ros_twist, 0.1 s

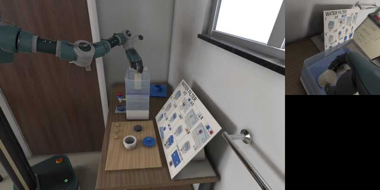R 709 -240 265, 15 9 -98, -12 -99 -10, 34, tips 14 22 124, 23 71 126, 6 70 125, -10 42 56, -22 42 51. Base. Camera 138 -1043 628, 53 70 -49, 80 -60 0

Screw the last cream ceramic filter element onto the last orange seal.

twist: {linear: {x: -0.003, y: 0.003, z: -0.001}, angular: {x: 0.02, y: -0.02, z: 0.95}}
gripper: {position: 0.019}
thumb: {thumb_x: -0.012, thumb_y: -0.058, thumb_z: 0.020}
index: {index_x: 0.008, index_y: 0.025, index_z: 0.004}
middle: {middle_x: 0.000, middle_y: 0.018, middle_z: 0.003}
ring: {ring_x: 0.000, ring_y: 0.000, ring_z: 0.000}
little: {little_x: 0.000, little_y: 0.000, little_z: 0.000}
cmd_vel: {linear: {x: 0.000, y: 0.000}, angular: {z: 0.00}}
